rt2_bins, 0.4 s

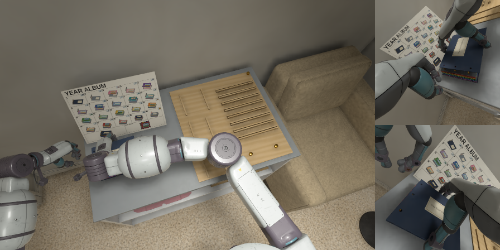R 757 342 97, 2 -15 -99, 100 2 1, 119, tips 22 -33 141, 31 136 149, 6 135 154. L 780 518 115, 0 -1 -100, -72 70 -1, 13, tips 21 -41 153, 30 -75 154, 6 -75 154. Base. Camera 341 113 1080, 42 -12 -90, -29 -96 0

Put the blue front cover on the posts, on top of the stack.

0 128 128 121 128 128 128 0 128 128 128 128 128 128 128 128 128 128 128 128 128 128 128 226 128 128 128 128 128 128 128 128 128 128 128 128
